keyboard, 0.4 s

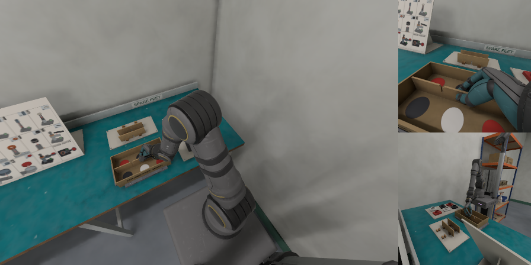R -273 646 348, -56 79 -25, -38 2 92, 1, tips 13 31 104, 18 43 105, 3 45 105. Base. Camera 1485, 0 79 61, 100 0 0

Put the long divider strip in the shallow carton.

> z5 thumb 0 -8 1 index 1 6 1 middle 0 4 0
